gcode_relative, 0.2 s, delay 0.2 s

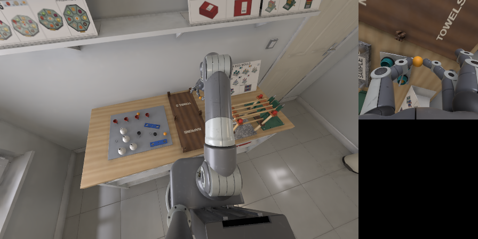R 724 -95 157, 0 0 -100, 87 49 -1, 23, tips 0 -26 175, 30 95 176, 0 21 178, -30 95 176. Base. Head -5 57. Camera 10 151 923, 54 -4 -84, -8 -100 0

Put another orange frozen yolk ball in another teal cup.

G91 G1 X-1.7 Y-43.0 Z-2.1 A-0.4 B0.1 C-0.6 S8.1
